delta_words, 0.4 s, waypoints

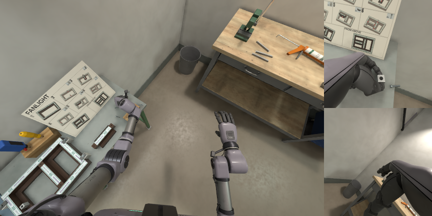R 310 648 163, 10 79 61, -8 -60 80, 96, tips 15 -12 123, 26 105 124, 5 106 125, -16 106 122, -40 102 103. L -290 822 411, 14 76 64, 99 -16 -2, 8, tips 15 -29 125, 22 -62 126, 5 -43 74, -11 -40 66, -27 -37 59. Base. Camera 845, 0 93 36, 100 0 0

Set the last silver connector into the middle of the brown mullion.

L up 11 close 8t502486495i499515494m500500495r500500495l500500497
